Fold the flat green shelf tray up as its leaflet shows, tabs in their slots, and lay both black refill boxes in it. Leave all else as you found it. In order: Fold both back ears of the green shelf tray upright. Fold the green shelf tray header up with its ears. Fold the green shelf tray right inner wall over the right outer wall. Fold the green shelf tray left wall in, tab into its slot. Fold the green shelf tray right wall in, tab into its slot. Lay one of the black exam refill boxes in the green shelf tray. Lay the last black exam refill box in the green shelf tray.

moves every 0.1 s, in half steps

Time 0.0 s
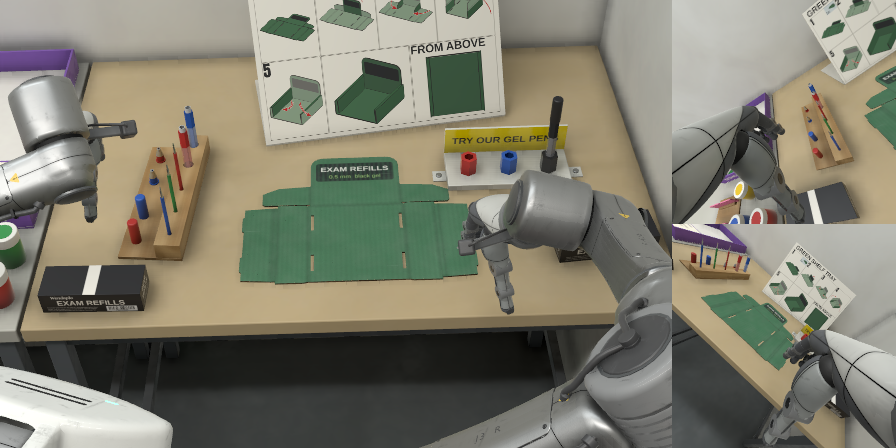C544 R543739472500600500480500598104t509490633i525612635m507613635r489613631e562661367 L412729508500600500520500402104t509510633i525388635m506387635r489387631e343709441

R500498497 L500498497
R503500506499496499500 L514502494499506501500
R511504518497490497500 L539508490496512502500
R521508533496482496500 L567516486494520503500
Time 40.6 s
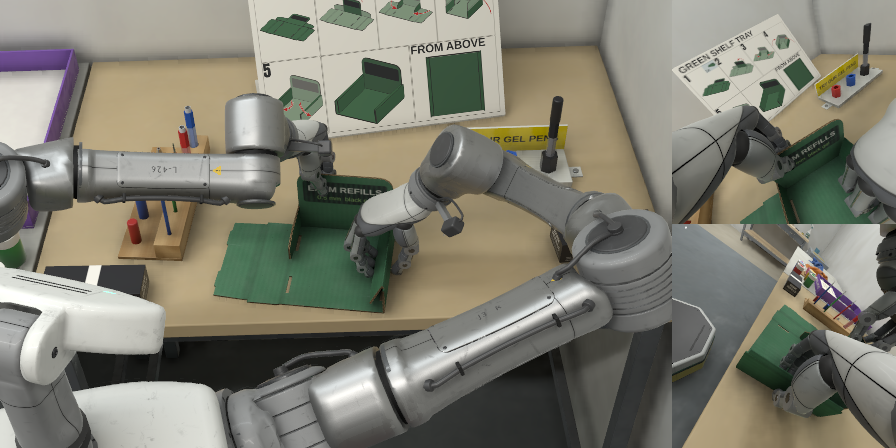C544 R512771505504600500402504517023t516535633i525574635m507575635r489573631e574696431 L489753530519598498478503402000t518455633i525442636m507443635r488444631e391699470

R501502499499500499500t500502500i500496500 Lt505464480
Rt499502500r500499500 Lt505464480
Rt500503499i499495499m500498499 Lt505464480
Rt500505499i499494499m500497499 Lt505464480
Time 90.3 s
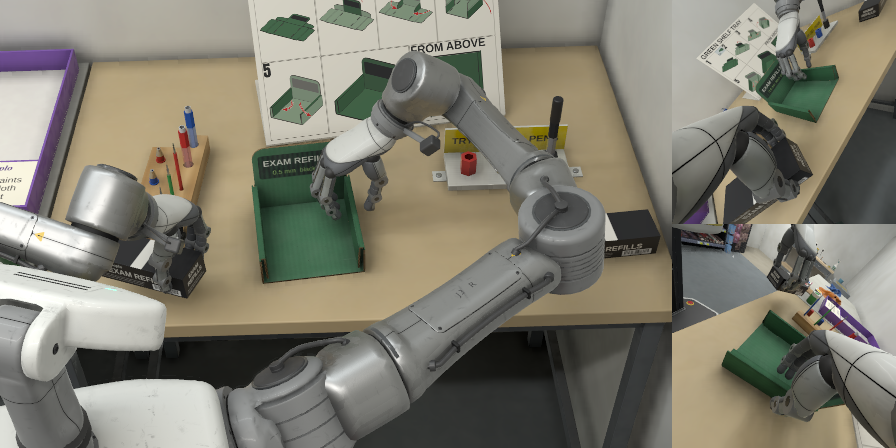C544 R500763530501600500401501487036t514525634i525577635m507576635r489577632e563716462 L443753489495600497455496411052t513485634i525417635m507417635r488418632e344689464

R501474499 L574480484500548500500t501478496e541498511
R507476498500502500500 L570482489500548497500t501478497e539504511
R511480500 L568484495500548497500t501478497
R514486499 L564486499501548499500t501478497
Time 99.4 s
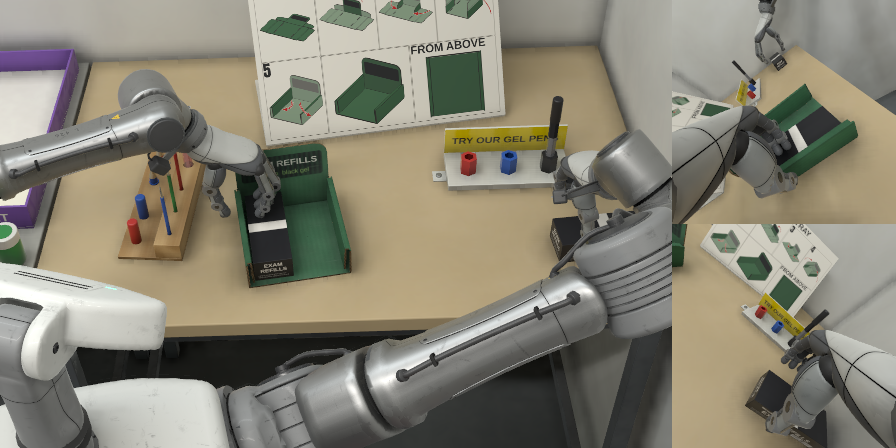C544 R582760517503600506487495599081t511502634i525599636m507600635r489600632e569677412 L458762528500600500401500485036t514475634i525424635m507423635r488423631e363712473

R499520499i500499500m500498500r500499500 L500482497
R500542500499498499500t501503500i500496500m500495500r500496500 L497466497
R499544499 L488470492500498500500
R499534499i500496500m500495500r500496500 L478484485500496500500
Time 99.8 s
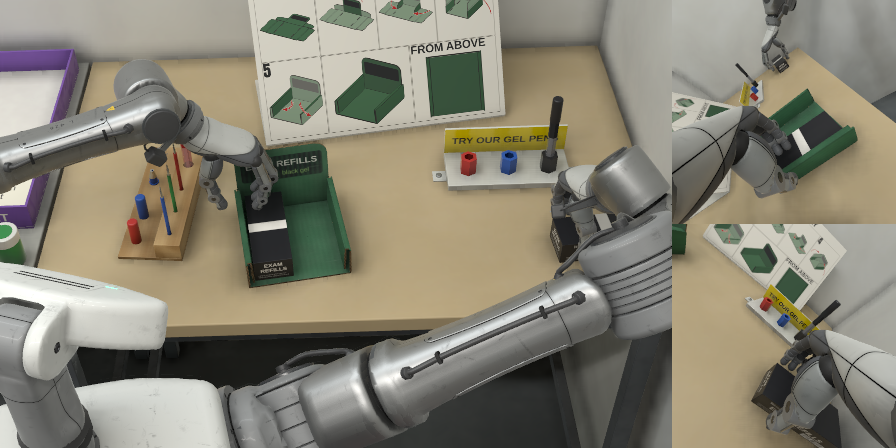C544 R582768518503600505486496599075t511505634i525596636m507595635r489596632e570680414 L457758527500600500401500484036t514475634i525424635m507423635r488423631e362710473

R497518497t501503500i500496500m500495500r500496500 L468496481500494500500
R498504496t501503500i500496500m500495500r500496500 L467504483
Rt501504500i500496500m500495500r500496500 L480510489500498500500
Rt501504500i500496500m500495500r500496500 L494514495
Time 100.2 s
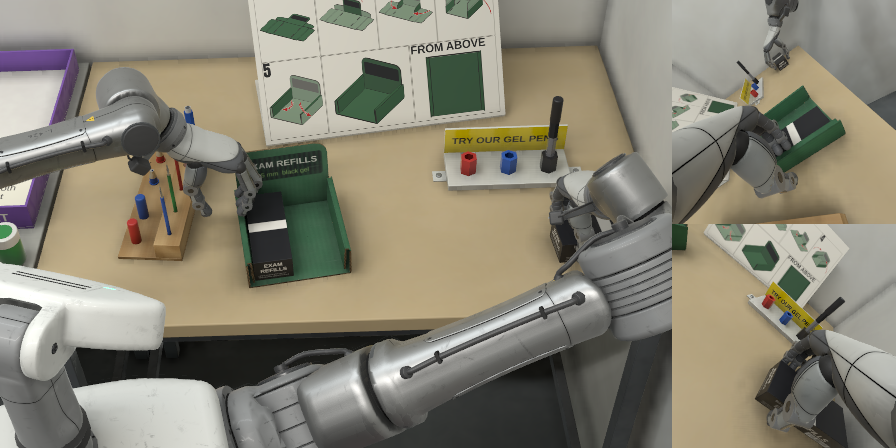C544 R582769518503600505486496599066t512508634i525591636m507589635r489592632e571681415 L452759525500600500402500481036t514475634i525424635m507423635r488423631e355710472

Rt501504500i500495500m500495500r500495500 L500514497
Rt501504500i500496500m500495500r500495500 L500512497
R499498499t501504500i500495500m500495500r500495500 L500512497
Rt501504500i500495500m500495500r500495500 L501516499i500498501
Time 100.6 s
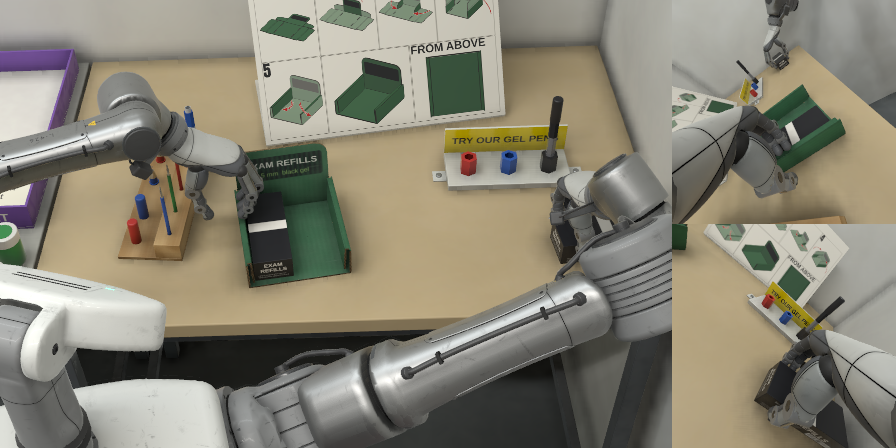C544 R582770518503600505486495599057t512512634i525585636m507584636r489585632e571681415 L453760525501600500402501481034t514475634i524425634m507424635r488423631e355711472

Rt500499500i500495500m500500499r500495500 L501516499
Ri500498500r500494500 Lm500498501
Rt501509499i500497499m500497499 Li501496502
Rt501518499i500494499m500495500r500498499 Li501495502
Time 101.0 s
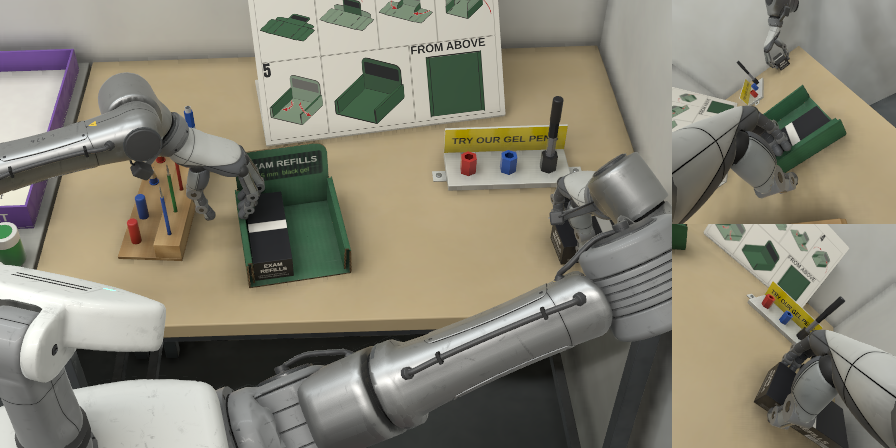C544 R582770518503600505486496599055t512512634i525583635m507583635r489582632e571681415 L453760525501600500402501481034t514475634i524426635m507425635r488423631e355712472

Rt502523497i499489498m500493499r500496499
R499498499t501521497r500495499 Li501494502m500497501
Rt501521497i499487498m500492499r500495499
R499488499t501521497 Li501493502m499497502
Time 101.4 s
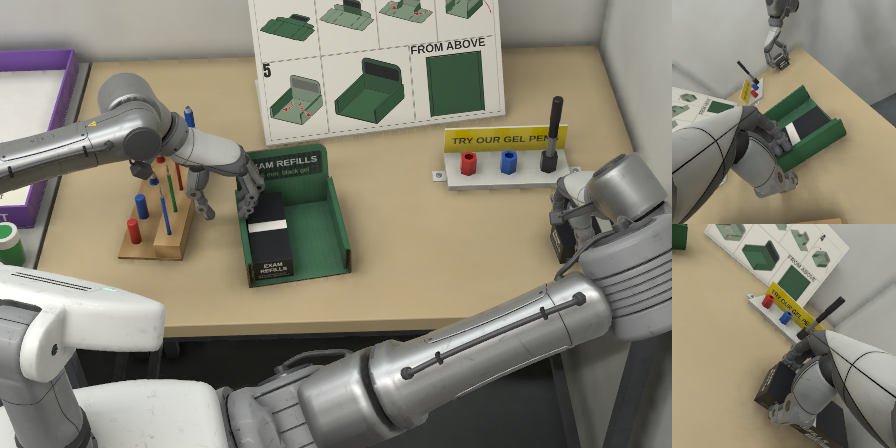C544 R582770518503600505486496599052t513514634i525582635m507582635r489582632e571681415 L453760525501600500402501481034t514475634i525426635m507423635r488423631e355712472

R497474497t501521497
R473460491500488500500t501522497i499489498e495492487 Li501492501
R434450483500468500500t501522497 Le510496501
R410452476500454500500t501522497 Li501491501
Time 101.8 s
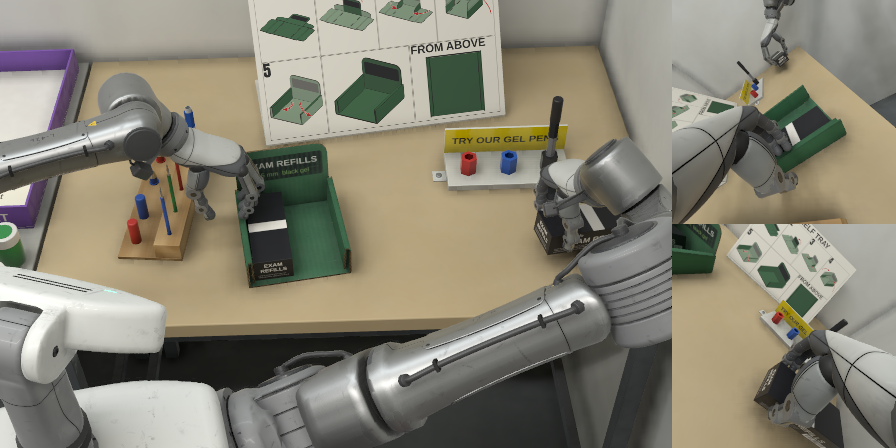C544 R573761515503600506471495596052t513514634i525582635m507582636r489582631e570679411 L453760525501600500402501481035t514475634i525423636m506424635r488423631e355711472

R399466474499448501500t501522497 Li501491502m500498501
R396480474499448501500t501522497 Li500501500
R394484473500448500500t501522497 Li499505499m501496502
R394482473500446500500t501522497m499493498 Lm501495503
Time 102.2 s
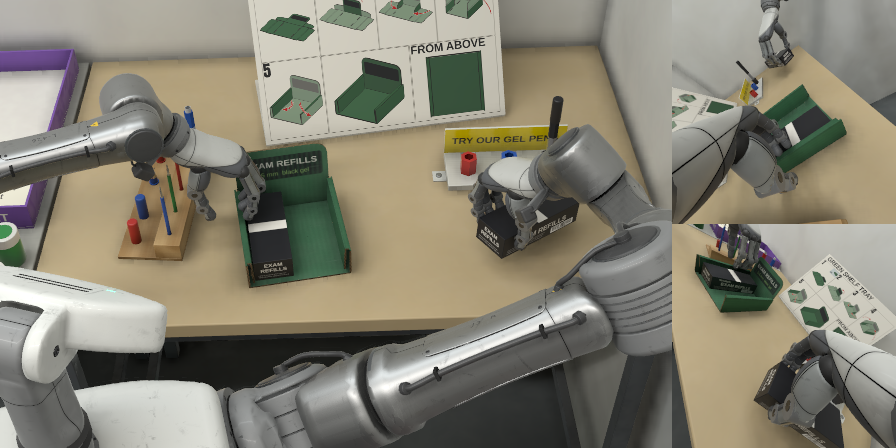C544 R551757510501600506437496578052t513514634i525582635m507582636r489582631e569678408 L453761525501600501402501481036t514475634i525421636m506425634r488423631e355711472

R394482473499446501500t501522497 Li500503499
R394484473499446501500t501522497 Lm500495504
R394484473499446501500t501522497m500493498e512524525 Li500501500m500495504
R394484473499448501500t500522497
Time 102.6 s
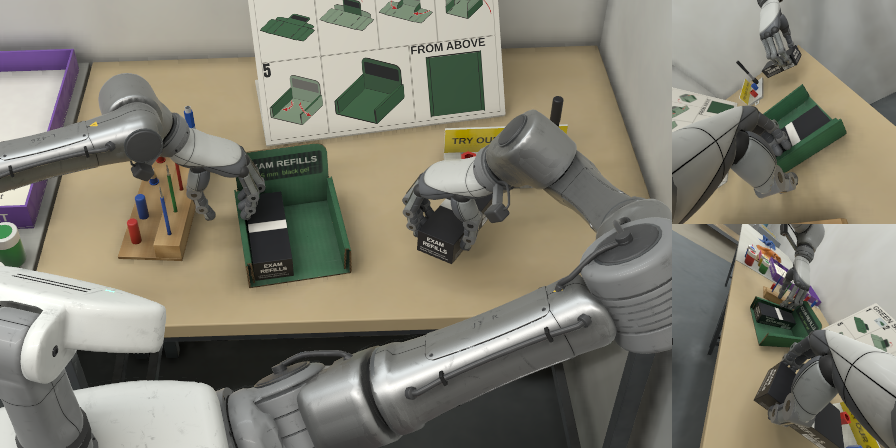C544 R529754504499600505412496547052t512514634i525582635m506582635r489582631e570680411 L453760525501600501402501481035t514475634i525423635m506425634r488423631e355710472

R394482473499448501500t500522497 Lm500494504
R394482473499446501500t500522497
R394480473500446503500t500522497 Lm501493504
R396482474500448503500t500522497
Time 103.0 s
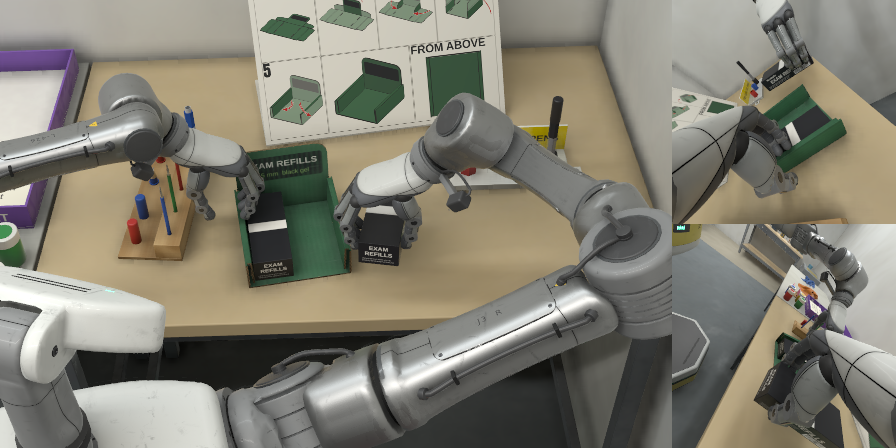C544 R507750498497600504401496510052t512513634i525581635m506581635r489581631e572686421 L453760525501600501402501481035t514475634i525423635m507424635r488423631e355710472

R394484473499448501500t500522497
R409492478500454500500t500522497 Lm500493504
R434502485500468500500t500522497 Lm500492504
R463506490499482501500t500522497
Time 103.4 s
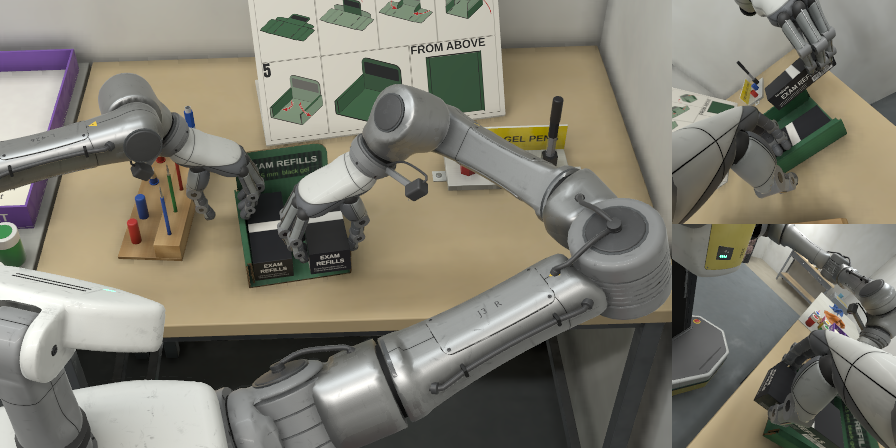C544 R490750494496600502402497482052t512513634i525581635m506581635r489581631e573698437 L453760525501600501402501481035t514475634i525423635m507424635r488423631e355710472

R484502494t500522497
R497498497501498501500t500522497
R499498499t499522497 Lm500491504
Rt499522497
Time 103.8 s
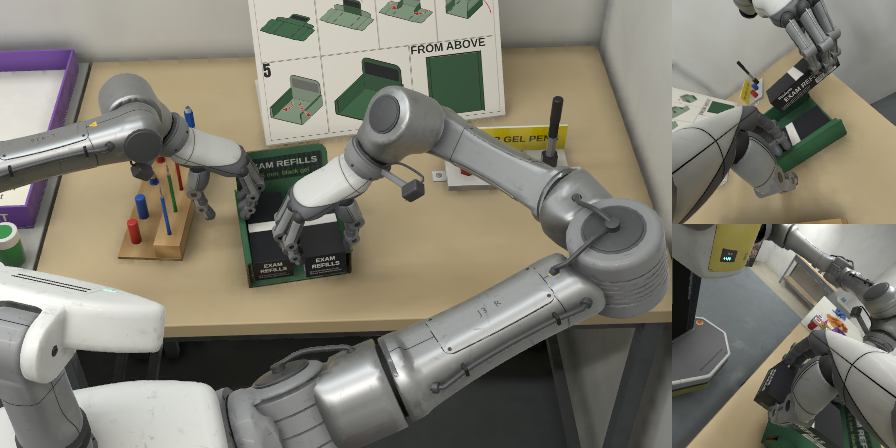C544 R489750494495600503402496480052t512513634i525581635m506581635r489581631e572699439 L453760525501600501402501481036t514475634i525423635m506424635r488423631e355710472

Rt499522497
Rt499522497
R499500501t499522497
Rt499522497
Rt499522497 Lm501491504
Rt499522497
Rt499522497
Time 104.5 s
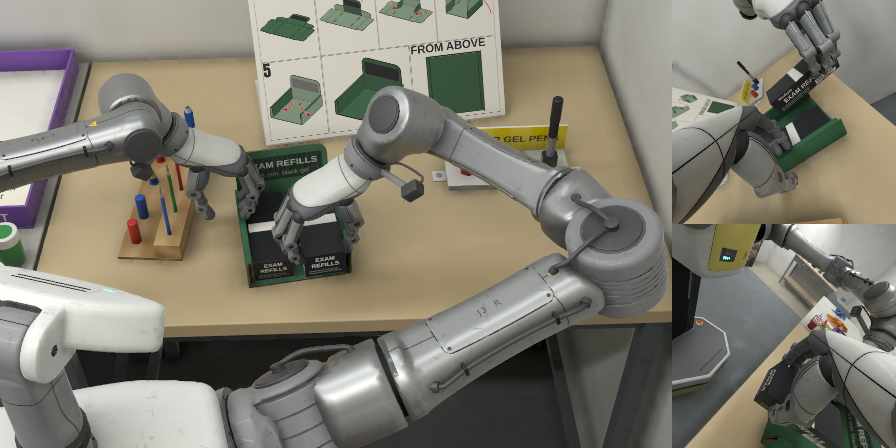C544 R489750494495600502402496480052t512513634i525581635m506581635r489581631e572700439 L453760525501600501402501481036t514475634i525423635m507423635r488423631e355710472

R499502499t499522497
R497522497t499522497
R497544497t499522497
R499556499t499522497
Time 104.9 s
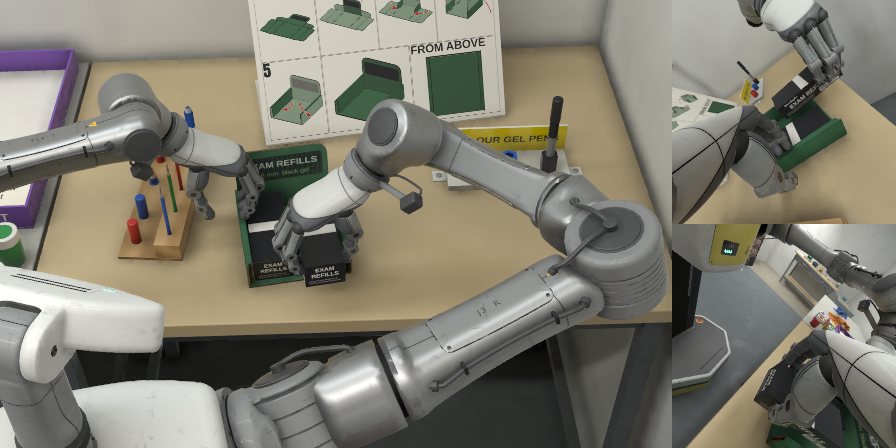C544 R489757494495600502402496480052t512513634i525581635m506581635r489581631e572701439 L453760525501600501402501481036t514475634i525423635m507423635r488423631e355710472

R499556499t498522497 Lm500491503
R500552500t498522497r500497500
R500542500t498522497
R501528499t498522497
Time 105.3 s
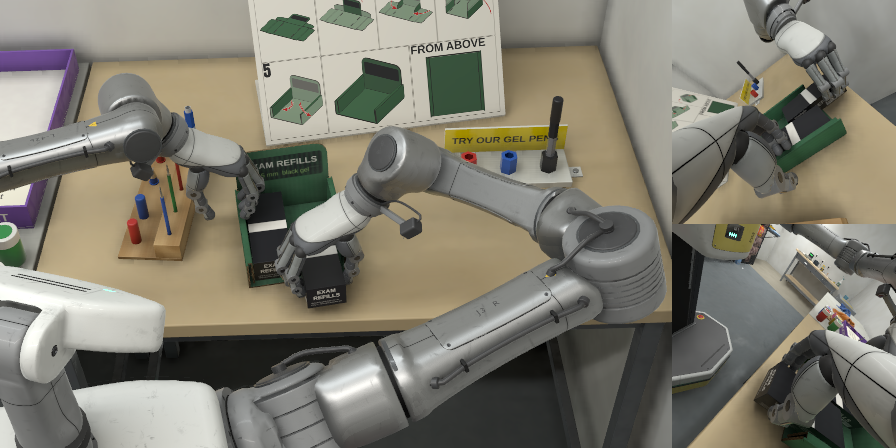C544 R489768494495600502402496480052t512513634i525581635m506581635r489581632e573704441 L453760525501600501402501481036t514475634i525423635m507423635r488423631e355710472

R500516497t498522497r500496499 Lm500491504
R499506499t498522497
Rt498522497m500493498
Rt498522497
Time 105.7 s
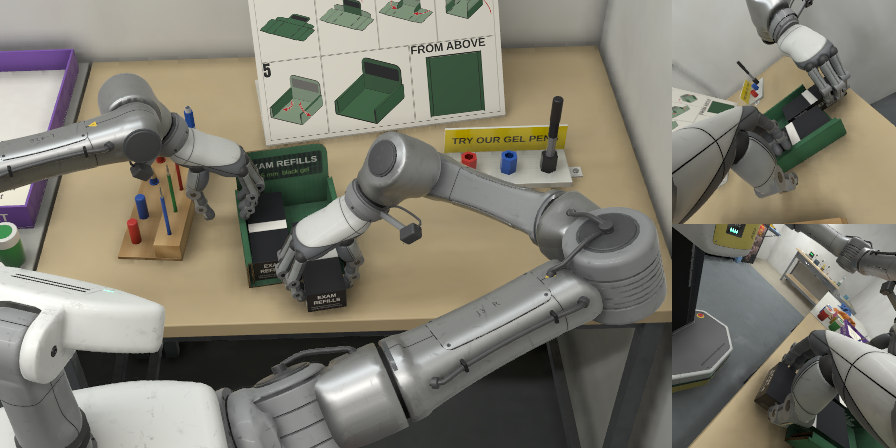C544 R489769494495600503402496480052t512513634i525581635m507581635r489581631e573705441 L453760525501600501402501481036t514475634i525423635m506423635r488423631e355710472

Rt498522497r500497500
Rt498516498i500493499m500495498r500498500
R499502501t499505500i500498500m500498500r500499500
Rt500499500i500501500m500500501r500500499
R499500504m500501500r500501500
Rt500500499i500501500r500501500
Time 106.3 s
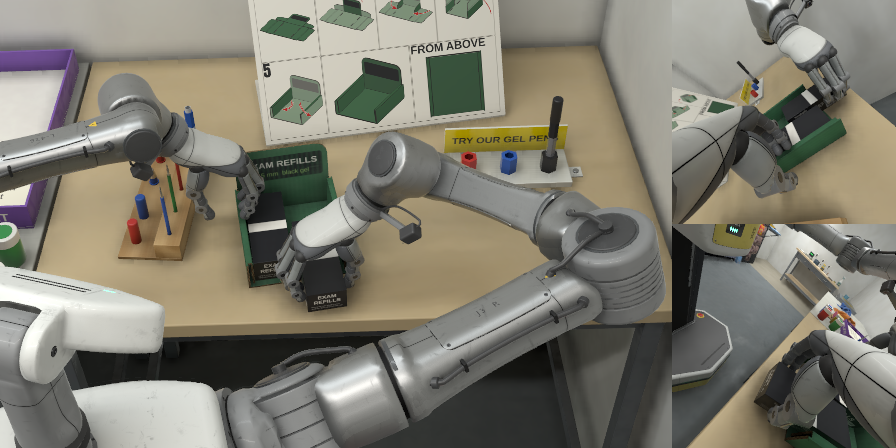C544 R489769494495600503402496480056t512511634i525583635m507582636r489582631e573705442 L453760525501600501402501481036t514475634i525423635m506423635r488423631e355710472

R499496501t500499500i500501500m500501500r500501500
R499492499t500498500i500503500m500503500r500503500
R499484499t499495500i500508500m500509500r500509500
R499474499t500497500r500509500
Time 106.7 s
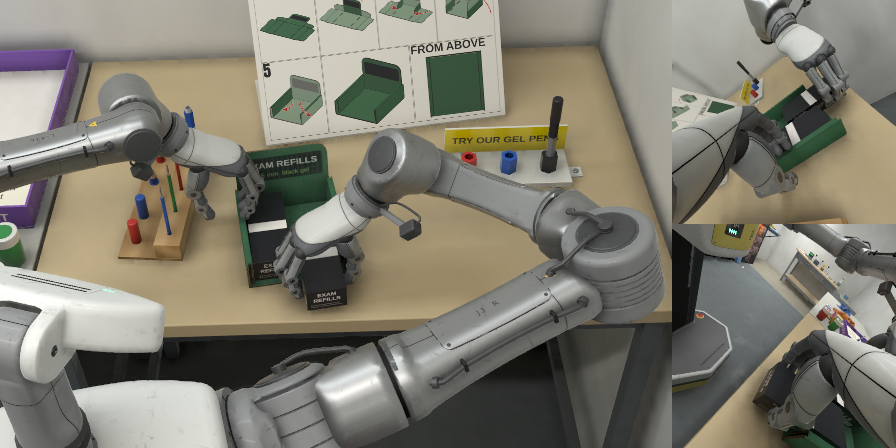C544 R489768495495600503402496480062t512509634i525587635m507586635r489586631e573705441 L453760525501600501402501481036t514475634i525423635m506423635r488423631e355710472

R500466500t500500501m500505500
R497462494497500503500t500503500
R486470474494502516500
R478480453491502527500
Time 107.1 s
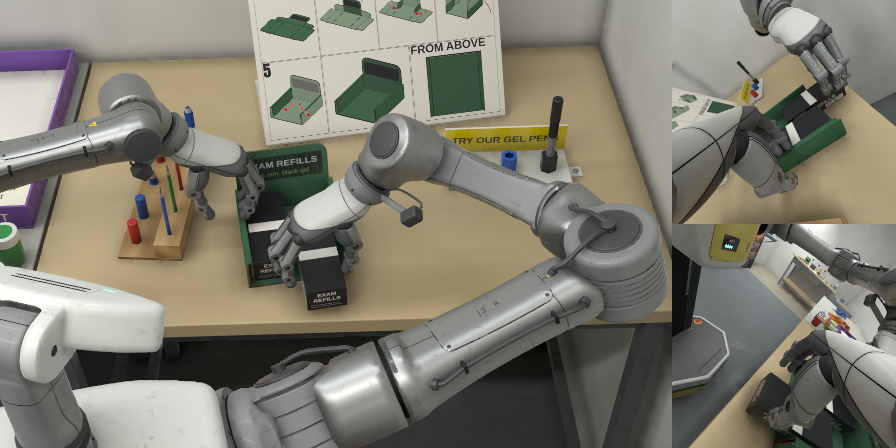C544 R487761492490600501402491480066t512509634i525591635m507592635r489592631e573702439 L453760525501600501402501481036t514475634i525423635m506423635r488423631e355710472

R475486444490502534500
R475496450490502532500
R485520469494502519500
R494536489
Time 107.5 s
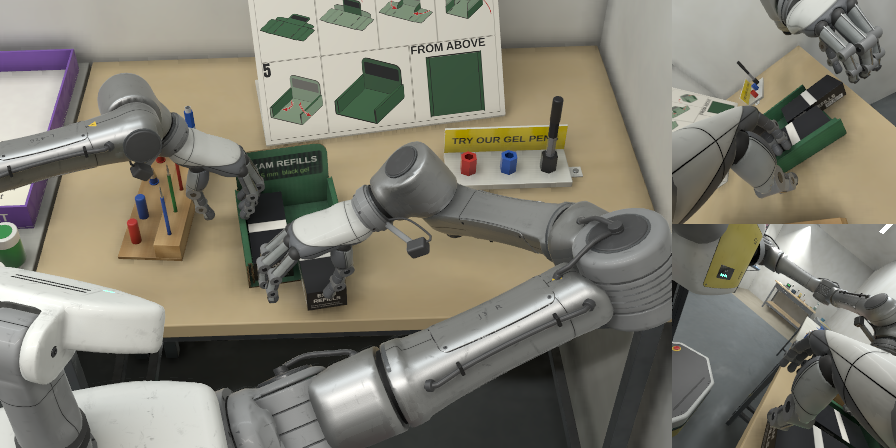C544 R482760482471596495406470483066t512510634i525591635m507591635r489592631e574696432 L453760525501600501402501481036t514475634i525423635m506423635r488423631e355710472

R497532506
R497518521
R493506537
R490500546e496536540
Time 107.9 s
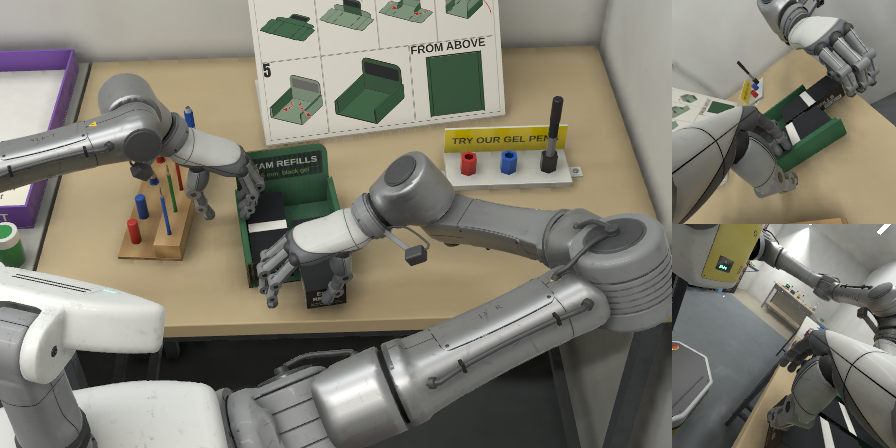C544 R481765487470595494406470483066t512510634i525591635m507591635r489592631e574702436 L453760525501600501402501481036t514475634i525423635m506423635r488423631e355710472

R489498553
R489498553
R490498548 Lm501491503
R492498541
